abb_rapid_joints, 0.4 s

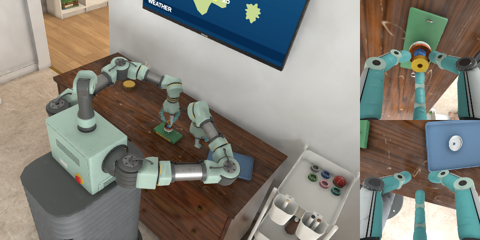R joints 86 46 -68 118 -147 127 -58, 503 -218 169, 32 0 -95, -14 -99 -5, 33, tips 0 -25 147, 21 12 146, -21 12 146. L joints 100 11 -104 77 -107 97 -97, 553 26 94, 0 0 -100, -66 -75 0, 35, tips 0 25 147, 22 -13 146, -22 -13 147. Torso joints 248. Base. Camera -470 -768 1216, 62 44 -65, 66 -74 12
T_ROB_R: MoveAbsJ [86.2,45.9,-68.4,118.2,-147.0,126.9,-58.3], vmax, fine, tool0;
T_ROB_R: g_MoveTo 33.4;
T_ROB_R: Set_thumb [0.0,-25.2,146.5];
T_ROB_R: Set_index [21.2,12.2,146.3];
T_ROB_R: Set_middle [-21.2,12.2,146.3];
T_ROB_L: MoveAbsJ [100.5,11.4,-104.2,77.4,-106.8,96.5,-97.2], vmax, fine, tool0;
T_ROB_L: g_MoveTo 35.2;
T_ROB_L: Set_thumb [0.0,25.5,146.6];
T_ROB_L: Set_index [22.5,-12.5,146.5];
T_ROB_L: Set_middle [-21.9,-13.1,147.1];
Set_torso [248.3];
Set_base [0.0,0.0,0.0];

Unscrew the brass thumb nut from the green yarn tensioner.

T_ROB_R: MoveAbsJ [86.5,45.8,-68.4,118.1,-146.9,127.1,-58.4], vmax, fine, tool0;
T_ROB_R: g_MoveTo 33.8;
T_ROB_R: Set_thumb [0.0,-24.7,147.1];
T_ROB_R: Set_index [21.4,12.4,146.4];
T_ROB_R: Set_middle [-21.4,12.4,146.4];
T_ROB_L: MoveAbsJ [102.1,11.1,-106.7,77.6,-103.8,94.4,-140.4], vmax, fine, tool0;
T_ROB_L: g_MoveTo 34.8;
T_ROB_L: Set_thumb [0.0,25.1,146.5];
T_ROB_L: Set_index [22.2,-12.5,146.4];
T_ROB_L: Set_middle [-21.2,-12.7,147.0];
Set_torso [246.8];
